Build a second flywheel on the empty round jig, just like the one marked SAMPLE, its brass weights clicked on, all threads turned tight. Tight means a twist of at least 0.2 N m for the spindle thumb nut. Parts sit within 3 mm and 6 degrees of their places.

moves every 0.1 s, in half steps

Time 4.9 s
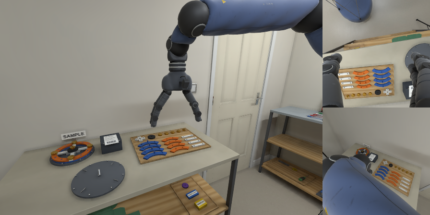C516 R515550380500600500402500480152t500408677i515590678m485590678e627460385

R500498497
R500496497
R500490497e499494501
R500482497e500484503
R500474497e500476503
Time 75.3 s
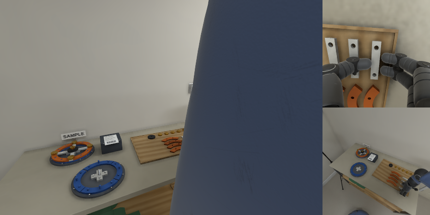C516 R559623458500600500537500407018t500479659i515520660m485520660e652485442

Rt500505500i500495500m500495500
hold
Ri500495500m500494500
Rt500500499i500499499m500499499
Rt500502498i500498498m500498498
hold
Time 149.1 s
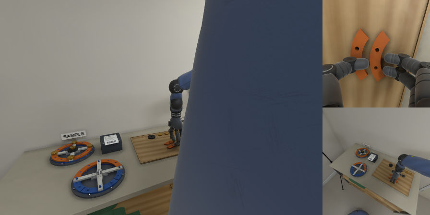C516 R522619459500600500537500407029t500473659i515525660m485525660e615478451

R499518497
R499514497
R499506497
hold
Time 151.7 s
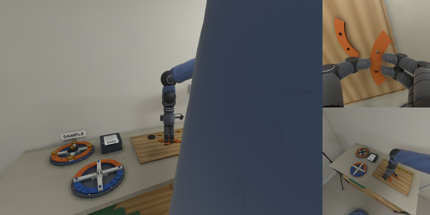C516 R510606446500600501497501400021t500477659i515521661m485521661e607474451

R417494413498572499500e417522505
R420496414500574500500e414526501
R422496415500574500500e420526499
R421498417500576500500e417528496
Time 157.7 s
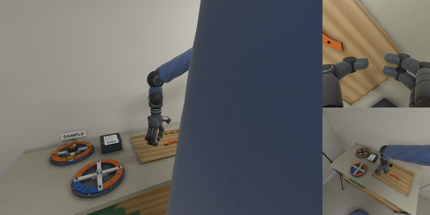C516 R495606440499600500464499407030t500473659i515525661m485525660e587463450

R574496594501428498500e561480500
R575500594501430498500e561484500
R571506590502438501500e562506502
R563516579502448501500e568544508
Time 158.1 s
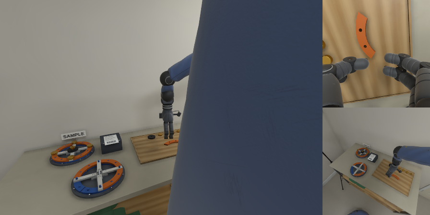C516 R511607461500600499514499401030t500473659i515525661m485525660e601460449

R551530559503460499500e562572511
R530542533501472498500e539580511
R512540513501484498500e516562508
R500530500
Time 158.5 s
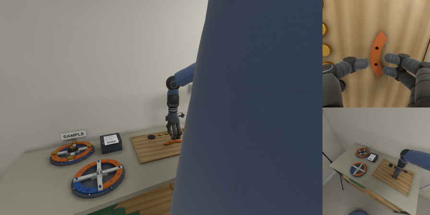C516 R518615470500600499536499407030t500473659i515525661m485525660e609474451

R497514496502498501500
hold
hold
R501498498
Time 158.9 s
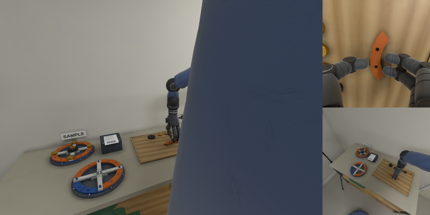C516 R518617470500600500537500407030t500473659i515525661m485525660e610476451

hold
R499502497
R499508497
R499514497
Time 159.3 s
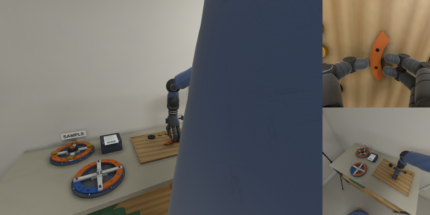C516 R518619470500600500537500407030t500473659i515525661m485525660e609477451

R499518497
R500518496
R500512496
R499504497
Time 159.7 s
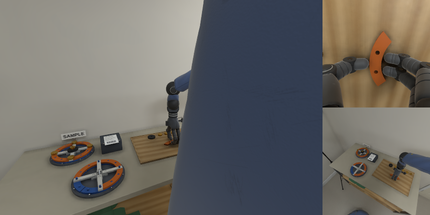C516 R518623470500600500537500407030t500473659i515525661m485525660e609479452

hold
hold
hold
R499498497501500498500
Rt500505500i500494499m500495500
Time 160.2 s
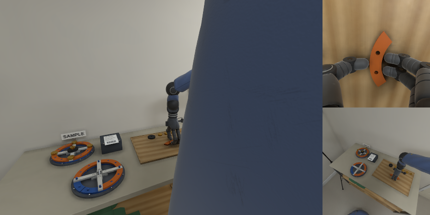C516 R518623470500600500537500407029t500473659i515525661m485525660e608479452

hold
Rt500504500i500494499m500495500
R500496496t500499500i500499500m500499500
Rt500502498i500498499m500498499
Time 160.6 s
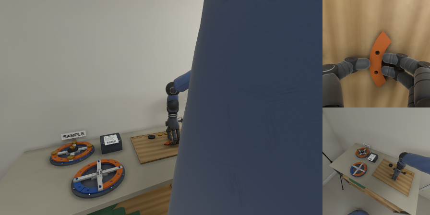C516 R518623470500600500537500407023t500475659i515521660m485522660e608479452

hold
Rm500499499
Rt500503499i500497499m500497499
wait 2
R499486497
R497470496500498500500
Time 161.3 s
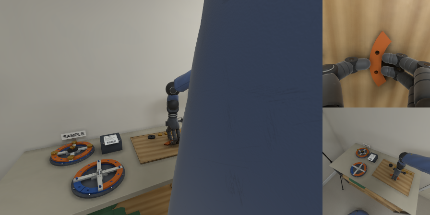C516 R518622470500600500537500407022t500477658i515521660m485521660e608479452

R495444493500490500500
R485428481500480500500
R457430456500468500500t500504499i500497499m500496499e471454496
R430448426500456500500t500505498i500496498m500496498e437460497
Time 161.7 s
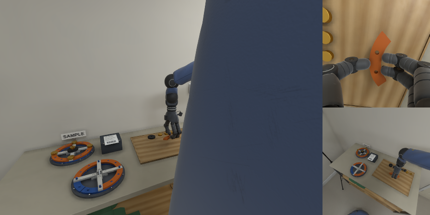C516 R514610466500600500550500413021t500476658i515520660m485521660e607471451

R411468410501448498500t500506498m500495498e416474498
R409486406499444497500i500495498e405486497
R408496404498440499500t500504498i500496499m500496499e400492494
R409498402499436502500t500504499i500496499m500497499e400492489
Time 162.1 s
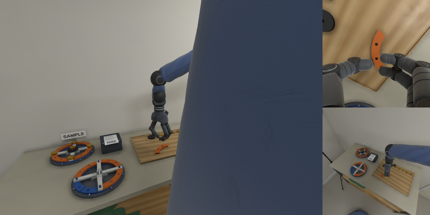C516 R495606447501600500581500441011t500482656i515516658m485516658e587465450

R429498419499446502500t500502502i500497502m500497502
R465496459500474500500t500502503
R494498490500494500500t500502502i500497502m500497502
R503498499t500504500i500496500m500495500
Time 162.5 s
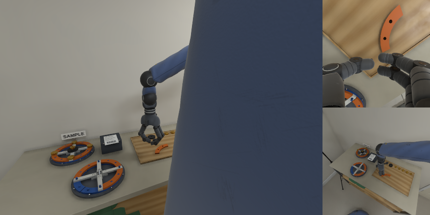C516 R485606436501600501593500462005t500485659i515513660m485513660e576464448

Rt500504500i500495500m500495500
Rt500504500i500495500m500495500
R499494497t500493500i500508500m500508500
R504488502t500484501i500517500m500517500
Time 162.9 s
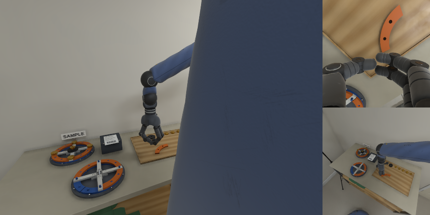C516 R485606437500600501593500462000t500488658i515509660m485509660e576464448

R514484512500502500500
R533486532500510500500t500492500m500509500
R547498549500518500500
R551520555500524500500
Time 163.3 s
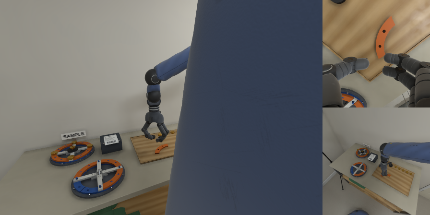C516 R491604443500600500590500456028t500474659i515525660m485525660e584463449

R542540546500526500500e536534509
R522550523500522500500e510538507
R506546505500514500500
R499534497
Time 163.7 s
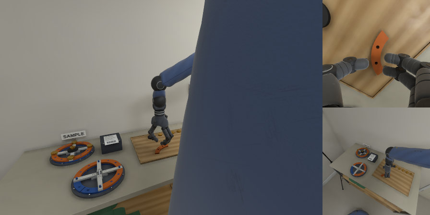C516 R497614450500600499582499443029t500473659i515525660m485525660e588470451

R500520496
R501506498
hold
hold
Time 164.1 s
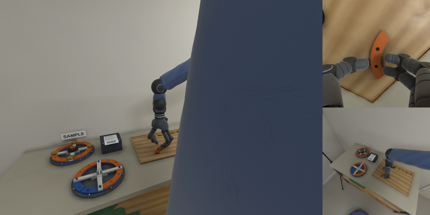C516 R497617450500600500582500442029t500473659i515525660m485525660e588472451

hold
R500506496
R500514496
R499520497
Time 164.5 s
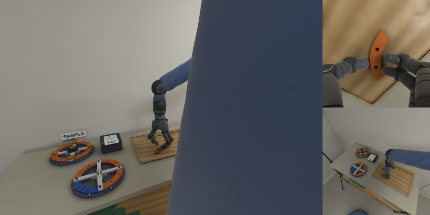C516 R497619450500600500582500442029t500473659i515525660m485525660e588474451

R501518498
R501514498
R499508497
hold
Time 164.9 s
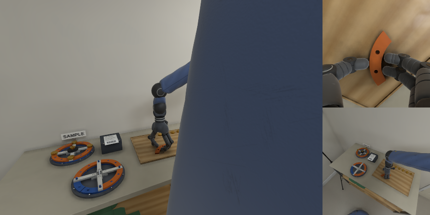C516 R498623450500600500582500442029t500473659i515525660m485525660e587476452

hold
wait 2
Rt500506500i500496500m500496500
Rt500507500i500495500m500495500
Ri500495500m500495500
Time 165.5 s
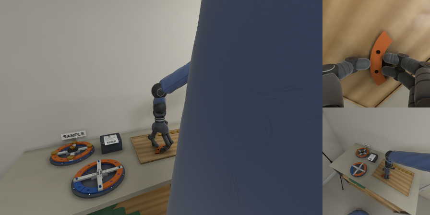C516 R497623450500600500582500442022t500477659i515523660m485522660e587476452

Rt500499500i500499500m500499500
Rt500501498i500498498m500497498
Rt500502498
Rt500503498i500497499
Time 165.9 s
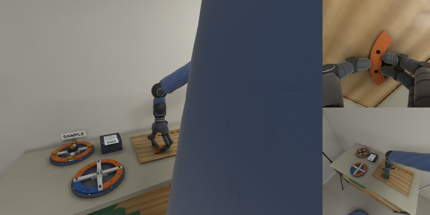C516 R497623450500600500582500442022t500477658i515522660m485521660e587476452

hold
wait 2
R499486497t500503499m500497499
R500472496
R495446493502490501500t500504498i500496498m500496498e498464495
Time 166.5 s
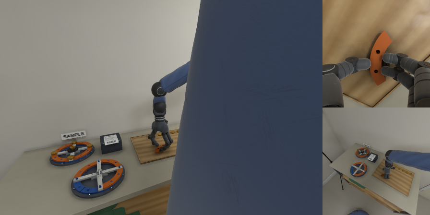C516 R497620450500600500582500442021t500477658i515522660m485521660e588475452

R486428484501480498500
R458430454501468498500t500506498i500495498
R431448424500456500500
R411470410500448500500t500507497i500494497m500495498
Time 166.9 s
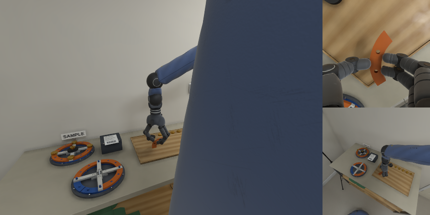C516 R489607441500600501593500462021t500478659i515522660m485521660e581465449

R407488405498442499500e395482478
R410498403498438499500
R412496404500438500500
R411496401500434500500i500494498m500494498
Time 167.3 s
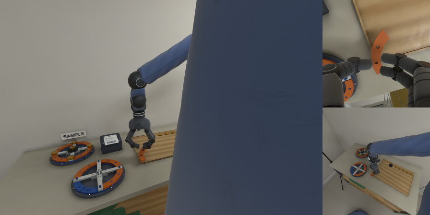C516 R470606421500600500600500507012t500483656i515517658m485517658e557461444

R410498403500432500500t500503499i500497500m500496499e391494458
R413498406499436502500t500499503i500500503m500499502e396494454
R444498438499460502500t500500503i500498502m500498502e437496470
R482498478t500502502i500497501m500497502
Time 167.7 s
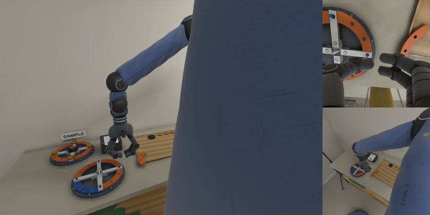C516 R453606403501600501588499548009t500484658i515515660m485515659e536459435

Rt500504501i500495501m500496501
R503498499500500500500t500504500i500495500m500495500
Rt500497500i500503500m500503500
R499492497t500487500i500513500m500513500
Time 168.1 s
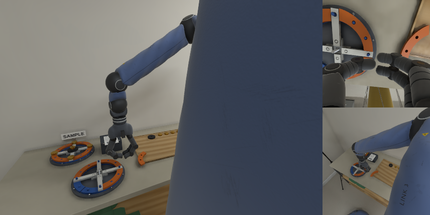C516 R453606403500600501587499549002t500487659i515511660m485511660e536459434

R503486504t500487501i500514500m500514500
R519484521499508502500t500491500
R538488540496516503500
R557494560495532504500
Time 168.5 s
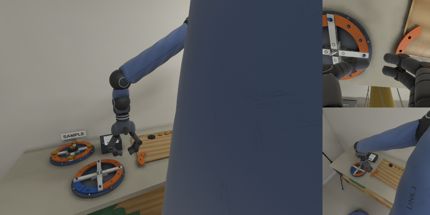C516 R457604408499600500590501543028t500474659i515525660m485524660e543458438

R566502569493546505500
R559516564493546505500e596530540
R548530551495542506500
R527540527497530505500
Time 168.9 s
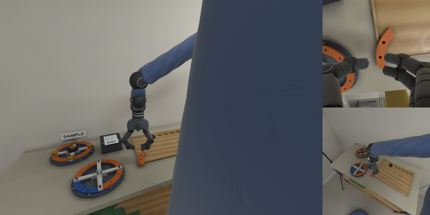C516 R469607422494600496599506512029t500473659i515525660m485525660e563464446

R512544511499518502500
R503534499500510500500
R499520497
R499508497
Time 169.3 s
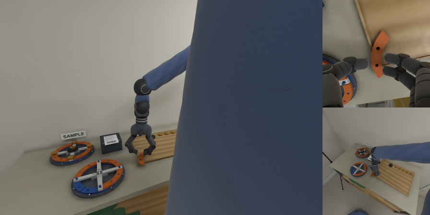C516 R471615423493600495600507503029t500473659i515525660m485525660e566470448

hold
hold
hold
R500508496
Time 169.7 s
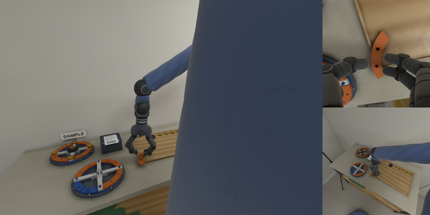C516 R471615424493600496600507503029t500473659i515525660m485525660e566471448

R500518496502498501500
R500522496
R499520497
R499516497
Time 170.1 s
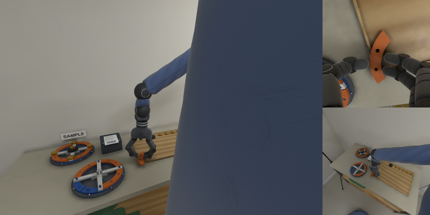C516 R471620423492600496600508504029t500473659i515525660m485525660e565474448

R499510497
hold
hold
hold
Rt500507500i500495500m500495500
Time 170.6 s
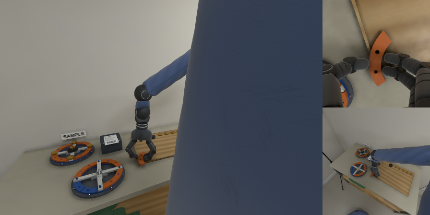C516 R471622423492600496600508504029t500474659i515525660m485525660e564475448

hold
Rt500506500i500495500m500495500
Rt500500499i500499499m500499499
Rt500502498i500497498m500497498
